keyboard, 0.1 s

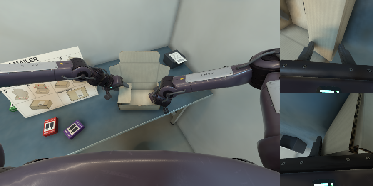R 113 584 406, 6 72 69, -89 35 -29, 22. L -104 546 405, 46 83 31, -88 48 0, 60. Base. Head 0 56. Camera 1421, 0 83 56, 100 0 0

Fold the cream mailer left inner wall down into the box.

R> x5 L> f4 w1 i2 e1 j4 x1
